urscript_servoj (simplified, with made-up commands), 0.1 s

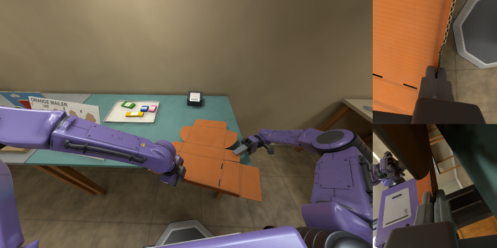R joints 97 50 26 68 59 -124 2, 427 -303 70, -34 93 -11, -14 -17 -98, 6. L joints 128 20 56 130 -61 -49 -7, 325 -4 111, 3 -23 -97, -91 40 -13, 3. Torso joints 682. Base. Camera 130 -10 638, 68 -8 -72, -12 -99 0
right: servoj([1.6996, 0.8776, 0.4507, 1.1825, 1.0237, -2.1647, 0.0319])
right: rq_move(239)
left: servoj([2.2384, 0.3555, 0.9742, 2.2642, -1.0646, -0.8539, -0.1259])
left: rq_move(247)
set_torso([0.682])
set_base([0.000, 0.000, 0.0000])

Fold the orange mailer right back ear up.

right: servoj([1.7736, 0.8969, 0.4210, 1.2372, 0.9519, -2.0980, -0.0343])
right: rq_move(254)
left: servoj([2.1536, 0.4088, 1.0303, 2.2621, -1.0998, -0.9359, -0.0842])
left: rq_move(254)
